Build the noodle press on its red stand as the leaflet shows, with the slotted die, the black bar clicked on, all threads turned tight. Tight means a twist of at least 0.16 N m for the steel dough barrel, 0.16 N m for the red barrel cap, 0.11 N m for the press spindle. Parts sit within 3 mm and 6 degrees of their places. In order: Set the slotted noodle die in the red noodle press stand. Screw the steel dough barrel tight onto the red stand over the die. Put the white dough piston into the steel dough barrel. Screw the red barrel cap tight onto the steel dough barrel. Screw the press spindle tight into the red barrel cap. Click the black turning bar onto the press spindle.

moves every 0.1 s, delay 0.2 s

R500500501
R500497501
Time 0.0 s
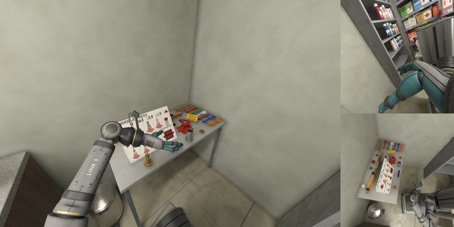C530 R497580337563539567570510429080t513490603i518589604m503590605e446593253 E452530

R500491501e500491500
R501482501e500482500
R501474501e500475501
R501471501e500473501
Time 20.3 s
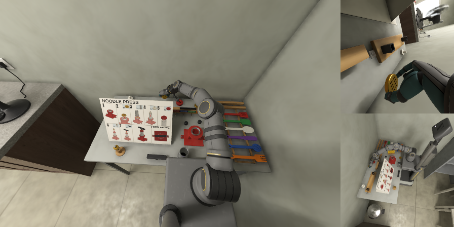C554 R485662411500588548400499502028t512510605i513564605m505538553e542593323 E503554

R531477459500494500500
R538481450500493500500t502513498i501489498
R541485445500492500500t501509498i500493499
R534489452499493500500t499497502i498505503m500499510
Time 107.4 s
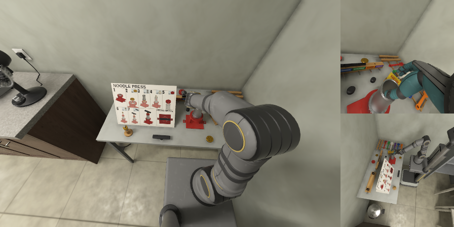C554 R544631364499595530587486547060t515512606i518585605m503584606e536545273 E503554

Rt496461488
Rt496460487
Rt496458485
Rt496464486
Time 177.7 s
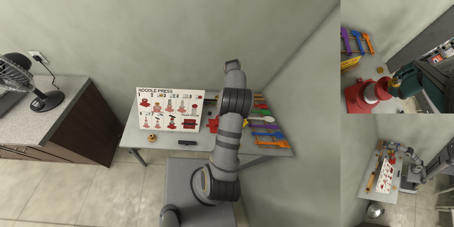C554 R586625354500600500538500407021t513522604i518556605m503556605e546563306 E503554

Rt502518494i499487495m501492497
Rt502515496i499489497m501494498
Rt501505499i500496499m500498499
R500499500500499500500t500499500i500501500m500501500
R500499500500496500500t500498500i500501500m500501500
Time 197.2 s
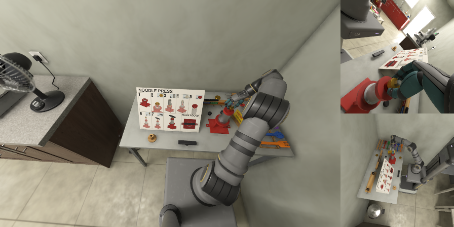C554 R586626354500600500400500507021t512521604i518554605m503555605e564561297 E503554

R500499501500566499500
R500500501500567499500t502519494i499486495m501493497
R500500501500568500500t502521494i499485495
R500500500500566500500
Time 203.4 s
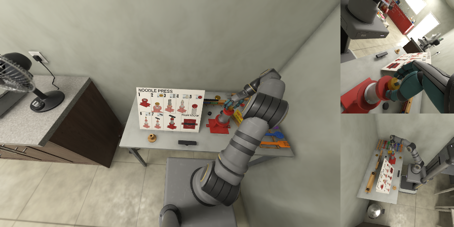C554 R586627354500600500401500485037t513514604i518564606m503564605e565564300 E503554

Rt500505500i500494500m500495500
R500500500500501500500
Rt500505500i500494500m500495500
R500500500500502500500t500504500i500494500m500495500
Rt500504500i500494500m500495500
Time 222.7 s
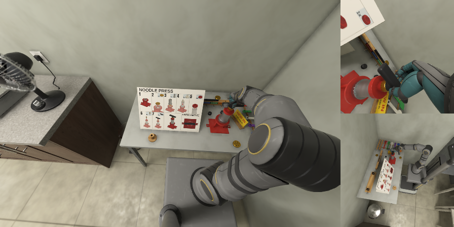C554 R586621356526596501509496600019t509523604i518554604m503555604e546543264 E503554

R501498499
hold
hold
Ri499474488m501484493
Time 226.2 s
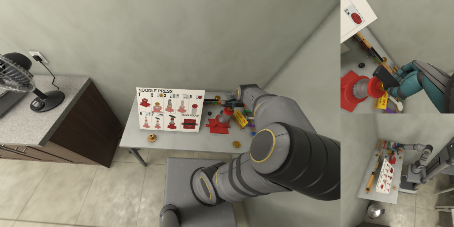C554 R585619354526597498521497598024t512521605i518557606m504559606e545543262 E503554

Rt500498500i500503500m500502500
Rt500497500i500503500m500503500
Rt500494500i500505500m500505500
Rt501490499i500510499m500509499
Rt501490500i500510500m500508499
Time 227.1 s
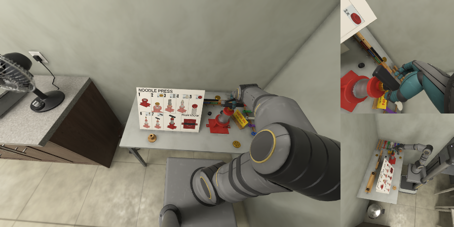C554 R585619354526597498521497598050t513508605i518571606m504571605e545543262 E503554

R500489500
R500478500
R499471497
R497468492
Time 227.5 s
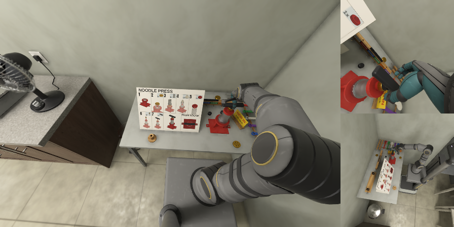C554 R585615354526597498521496598050t513508605i518571606m504571605e545543260 E503554

R492467482
R488468474
R487472472
R489479476e507509468
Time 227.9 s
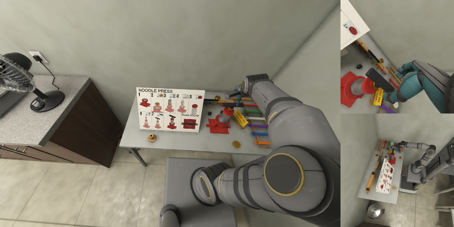C554 R583603348526597498521496598050t513508605i518571606m504571605e548544248 E503554

R493488486
hold
hold
hold
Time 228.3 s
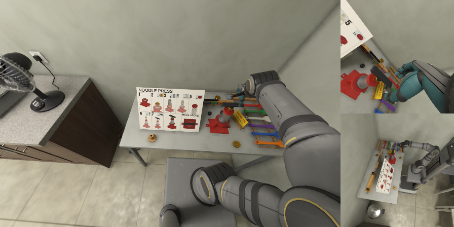C554 R580598342526597498521496598050t513508605i518571606m504571605e549547240 E503554

hold
hold
hold
hold
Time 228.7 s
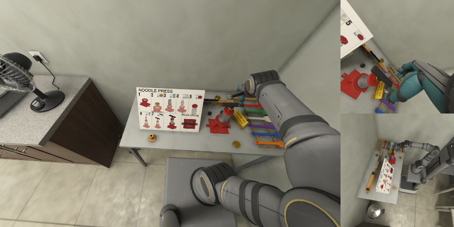C554 R579598342526597498521497598050t513508605i518571606m504571605e549547240 E503554

hold
hold
hold
hold
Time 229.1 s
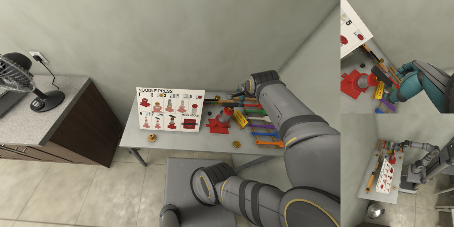C554 R579598342526597498521497598050t513508605i518571606m504571605e549547240 E503554

done
